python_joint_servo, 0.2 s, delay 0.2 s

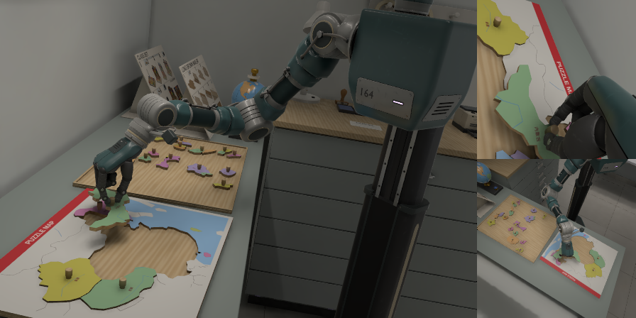R joints 1 39 2 101 34 -65 9, 506 -353 81, -1 0 -100, 100 -5 -1, 1, tips 14 35 124, 16 59 125, 7 44 65, -10 42 57, -22 41 53. Torso joints 777. Base. Camera 959 545 564, -64 -70 -33, -76 63 14
arm.servo_j([0.016, 0.675, 0.035, 1.766, 0.593, -1.130, 0.157])
arm.gripper.move(0.001)
arm.move_thumb(0.014, 0.035, 0.124)
arm.move_index(0.016, 0.059, 0.125)
arm.move_middle(0.007, 0.044, 0.065)
arm.move_ring(-0.010, 0.042, 0.057)
arm.move_little(-0.022, 0.041, 0.053)
torso.move(0.777)
base.move(0.000, 0.000, 0.000)

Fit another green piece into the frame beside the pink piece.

arm.servo_j([0.113, 0.660, -0.068, 1.681, 0.660, -1.092, 0.026])
arm.gripper.move(0.000)
arm.move_thumb(0.016, 0.042, 0.123)
arm.move_index(0.017, 0.052, 0.123)
arm.move_little(-0.021, 0.041, 0.053)
